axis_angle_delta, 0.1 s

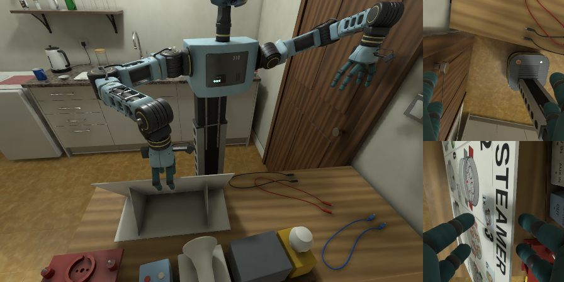R 489 -344 249, 0 0 -100, 97 -22 0, 44, tips 19 -27 132, 19 33 130, -19 33 130, -19 -34 129. L 413 390 439, 0 0 -100, 0 -100 0, 112, tips 19 66 131, 19 -66 131, -19 -66 131, -19 66 131. Base. Camera 904 -349 697, -75 27 -61, 33 94 2

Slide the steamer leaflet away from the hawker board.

right position: 0.0 0.0 0.0; gripper: 1.3; thumb: 0.0 2.2 -0.3; index: 0.0 -1.3 0.0; middle: 0.0 -1.3 0.0; ring: 0.0 1.3 0.0
left position: 0.0 0.0 0.0; rotation: 0.35 -0.93 -0.14 0.1
